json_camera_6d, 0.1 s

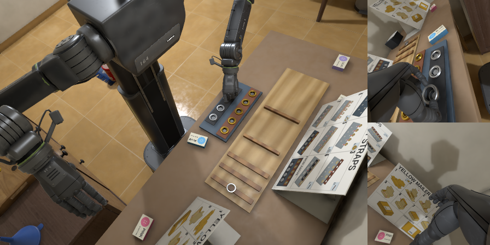R -209 145 541, 17 51 84, 72 52 -46, 81, tips 13 -10 103, 18 89 104, 3 90 105, -11 90 102, -24 88 86. L 188 -106 1065, 17 51 84, 14 -86 49, 18, tips 14 -17 91, 14 -59 92, 5 -37 56, -8 -35 50, -18 -34 45. Base. Camera 1690, -17 -51 -84
{"right": {"position": [-0.209, 0.145, 0.541], "rotation": [0.672, -0.687, 0.278, 0.721, 0.520, -0.458], "gripper": 0.081, "thumb": [0.013, -0.010, 0.103], "index": [0.018, 0.089, 0.104], "middle": [0.003, 0.090, 0.105], "ring": [-0.011, 0.090, 0.102], "little": [-0.024, 0.088, 0.086]}, "left": {"position": [0.188, -0.106, 1.065], "rotation": [-0.975, -0.033, 0.220, 0.141, -0.858, 0.494], "gripper": 0.018, "thumb": [0.014, -0.017, 0.091], "index": [0.014, -0.059, 0.092], "middle": [0.005, -0.037, 0.056], "ring": [-0.008, -0.035, 0.050], "little": [-0.018, -0.034, 0.045]}, "base": [0.000, 0.000, 0.000]}

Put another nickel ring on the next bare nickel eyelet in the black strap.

{"right": {"position": [-0.209, 0.145, 0.541], "rotation": [0.672, -0.686, 0.279, 0.721, 0.519, -0.459], "gripper": 0.081, "thumb": [0.013, -0.010, 0.103], "index": [0.018, 0.089, 0.104], "middle": [0.003, 0.090, 0.105], "ring": [-0.011, 0.090, 0.102], "little": [-0.024, 0.088, 0.086]}, "left": {"position": [0.190, -0.100, 1.073], "rotation": [-0.975, -0.034, 0.220, 0.141, -0.858, 0.494], "gripper": 0.003, "thumb": [0.014, -0.020, 0.090], "index": [0.015, -0.055, 0.091], "middle": [0.005, -0.037, 0.055], "ring": [-0.008, -0.035, 0.050], "little": [-0.018, -0.034, 0.045]}, "base": [0.000, 0.000, 0.000]}
